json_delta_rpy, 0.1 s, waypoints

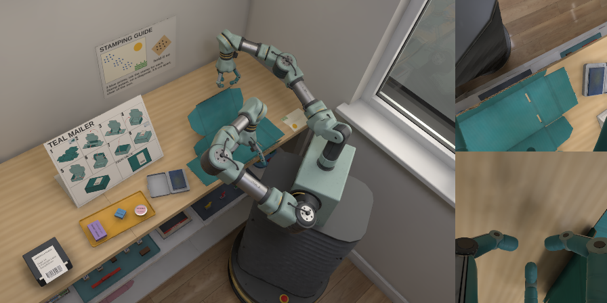R 582 -374 960, -13 10 -99, -78 60 16, 40, tips 0 -28 133, 25 14 133, -24 14 133. L 353 19 981, 2 33 -94, 35 88 32, 142, tips 0 108 127, 93 -54 130, -95 -55 129. Base. Camera 127 1028 2360, 16 -59 -79, -91 -40 11

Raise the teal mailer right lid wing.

{"right": {"position": {"x": 0.0, "y": 0.4, "z": -1.1}, "rotation": {"roll": 0.1, "pitch": 0.3, "yaw": 0.0}, "thumb": {"thumb_x": 0.0, "thumb_y": -0.4, "thumb_z": -0.4}, "index": {"index_x": 0.2, "index_y": -0.8, "index_z": 0.1}, "middle": {"middle_x": -0.2, "middle_y": 0.4, "middle_z": -0.4}}, "left": {"position": {"x": 1.3, "y": 0.0, "z": -0.4}, "thumb": {"thumb_x": 0.0, "thumb_y": -0.2, "thumb_z": 0.3}, "index": {"index_x": 1.7, "index_y": -0.7, "index_z": -1.8}, "middle": {"middle_x": -0.7, "middle_y": -0.3, "middle_z": -0.7}}, "base": {"forward": 25.0, "left": 71.0, "turn_left": -13.3}}
